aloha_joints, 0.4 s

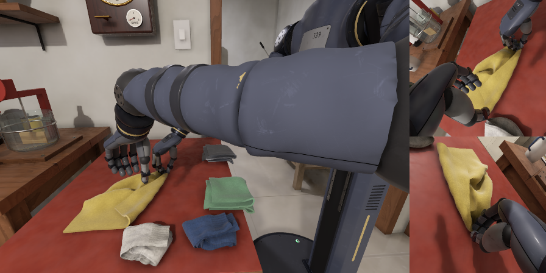R joints 22 11 -35 94 16 -67 9, 550 -38 816, 4 1 -100, 88 47 4, 0, tips 16 43 122, 21 57 125, 4 53 123, -13 53 122, -28 54 110. L joints 64 48 -73 96 74 -53 -2, 570 159 930, -1 0 -100, -67 74 1, 43, tips 15 -18 124, 21 -76 125, 4 -76 125, -13 -77 122, -28 -79 109. Torso joints 734. Base. Camera 417 548 1161, -1 -94 -35, -100 2 -3
[1.115, 0.833, -1.270, 1.683, 1.294, -0.920, -0.041, 0.45, 0.015, -0.018, 0.124, 0.021, -0.076, 0.125, 0.004, -0.076, 0.125, -0.013, -0.077, 0.122, -0.028, -0.079, 0.109, 0.392, 0.195, -0.610, 1.642, 0.280, -1.172, 0.158, 0.00, 0.016, 0.043, 0.122, 0.021, 0.057, 0.125, 0.004, 0.053, 0.123, -0.013, 0.053, 0.122, -0.028, 0.054, 0.110, 0.734, 0.000, 0.000, 0.000]

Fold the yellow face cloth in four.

[1.115, 0.833, -1.270, 1.683, 1.294, -0.921, -0.041, 0.45, 0.015, -0.018, 0.124, 0.021, -0.076, 0.125, 0.004, -0.076, 0.125, -0.013, -0.076, 0.122, -0.028, -0.078, 0.109, 0.394, 0.229, -0.638, 1.668, 0.294, -1.173, 0.191, 0.12, 0.015, 0.033, 0.124, 0.021, 0.062, 0.125, 0.004, 0.061, 0.125, -0.013, 0.061, 0.122, -0.027, 0.063, 0.109, 0.733, 0.000, 0.000, 0.000]
